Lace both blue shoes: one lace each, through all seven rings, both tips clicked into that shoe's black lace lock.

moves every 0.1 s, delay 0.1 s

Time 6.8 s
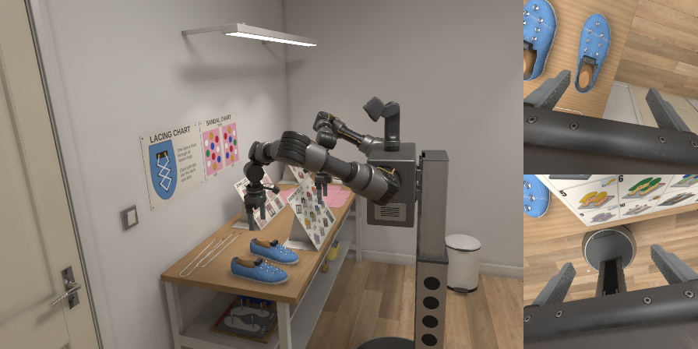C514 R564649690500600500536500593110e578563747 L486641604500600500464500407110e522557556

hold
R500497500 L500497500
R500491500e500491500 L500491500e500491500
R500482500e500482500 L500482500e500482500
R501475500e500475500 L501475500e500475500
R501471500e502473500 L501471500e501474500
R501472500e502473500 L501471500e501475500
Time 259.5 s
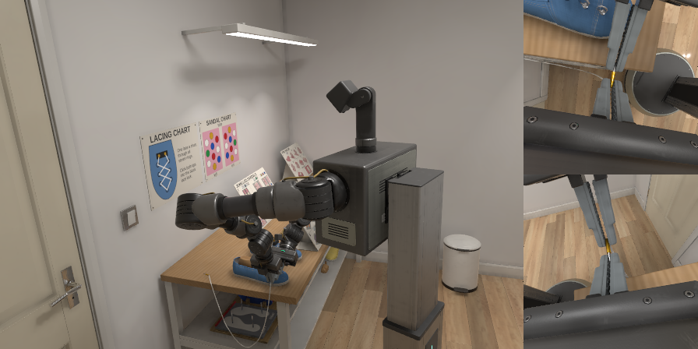C514 R499692585458552425411493545002e578630666 L496690579511592537589508454004e440595525

hold
hold
hold
hold
hold
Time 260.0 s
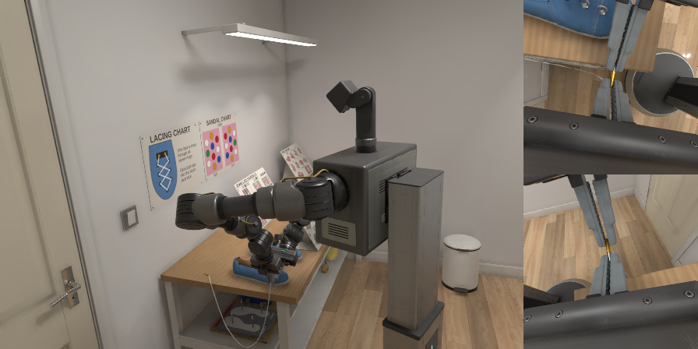C514 R499692585458552425411493545002e578630666 L496690579511592537589508454004e440595525

hold
hold
hold
hold
hold
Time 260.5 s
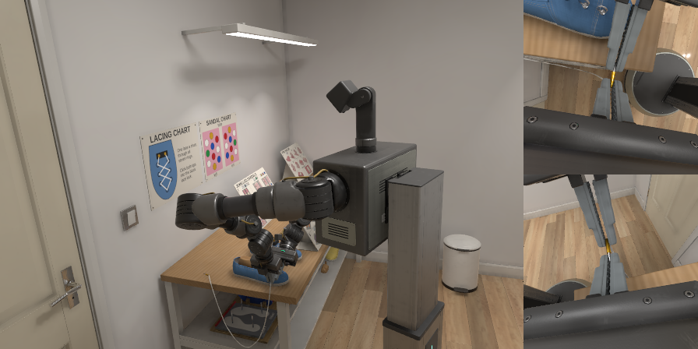C514 R499692585458552425411493545002e578630666 L496690579511592537589508454004e440595525

hold
hold
hold
hold
hold
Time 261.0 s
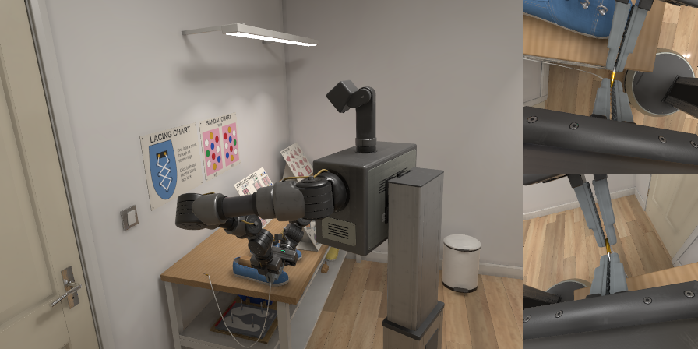C514 R499692585458552425411493545002e578630666 L496690579511592537589508454004e440595525

hold
hold
hold
hold
R500500500500500501515
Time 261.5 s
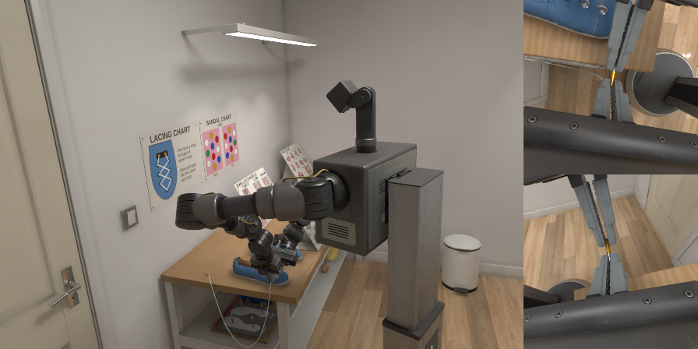C514 R499692585458552425411493545002e578630666 L496690579511592537589508454004e440594525

hold
hold
hold
R503499507501500499500e502494505 L502501506501500499500
R509497519502501498500e508487513 L506503518504500498500
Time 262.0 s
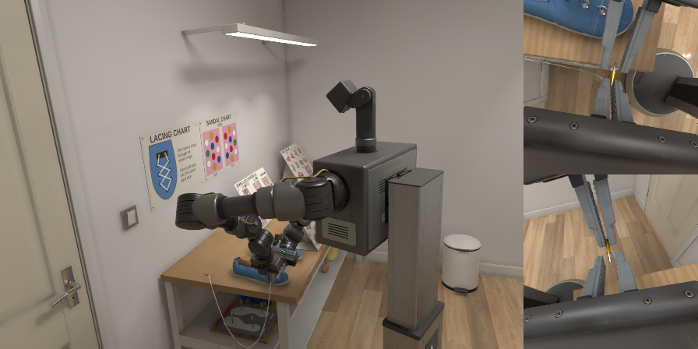C514 R499692585458551425411492545017e578630666 L496690579511592537589508455004e440595525

R515497532510501495500 L510506529507500497500
R518500540521502490500 L512509535509500496500
R517502543530502486519 L512511534509500496500
R516504542535503483500 L510512529509500497500
R513503539534502484500 L508511523508500497500
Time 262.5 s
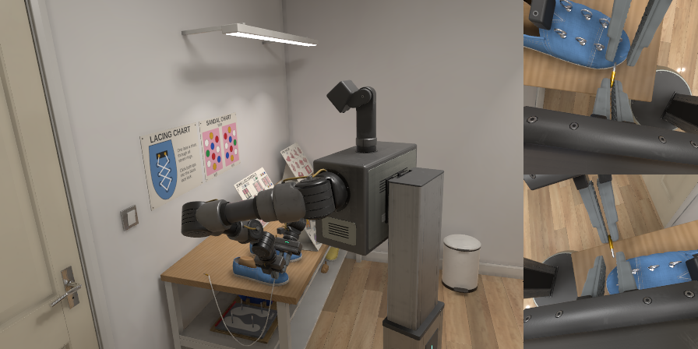C514 R506692601465576445411492546024e578618673 L501694593516587547589508455004e442603527

R511502534529502486500e462461488 L506510518506500498500
R508501525521501490500e471470489 L504507513504501498500
R505500513511501495500
hold
R501500500501500499500
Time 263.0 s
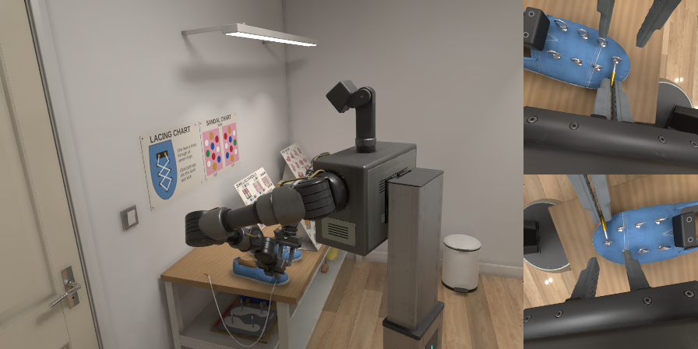C514 R510693613479595477411491546036e565602670 L503698600519583553589508455004e444610528

hold
R500500500
hold
hold
L501500500
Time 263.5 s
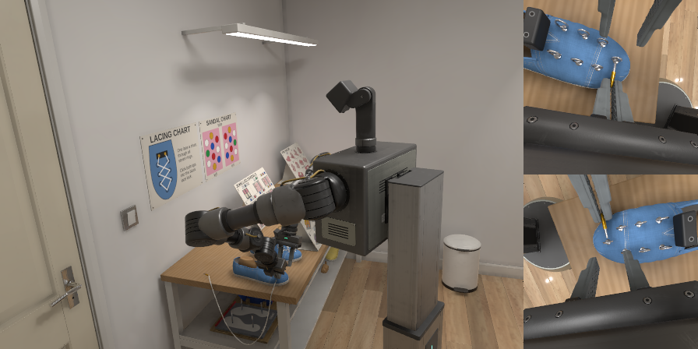C514 R510693613479595477411492545036e564601670 L503698600519583553589508455004e444610528

R500500501
hold
hold
hold
hold
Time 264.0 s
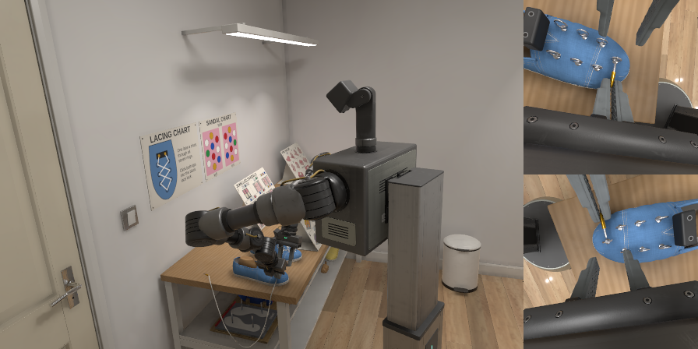C514 R510693614479595477411492545036e564601670 L503698600519583553589508455004e444610528

hold
hold
hold
hold
hold
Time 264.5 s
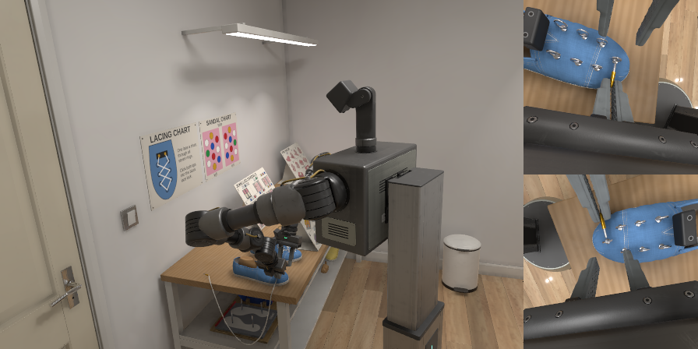C514 R510693614479595477411492545036e564601670 L503698600519583553589508455004e444610528

hold
hold
hold
hold
hold
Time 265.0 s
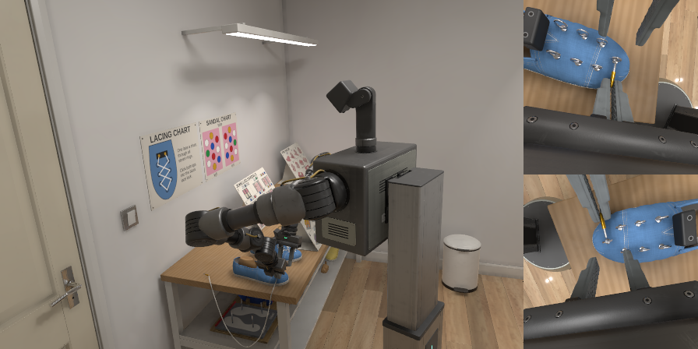C514 R510693614479595477411492545036e564601670 L503698600519583553589508455004e444610528

hold
hold
hold
hold
hold
